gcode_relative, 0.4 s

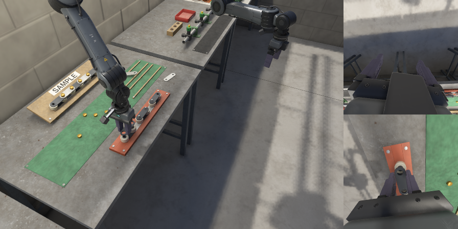R 232 -564 927, 0 0 -100, -96 -27 0, 30. L 526 186 1041, 0 0 -100, 0 -100 0, 94. Base. Camera 831 -975 1726, -45 54 -71, 76 65 2

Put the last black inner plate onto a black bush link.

T1 G91 G1 X0.0 Y-0.4 Z-0.8 A0.0 B0.1 C-0.5 S0.0
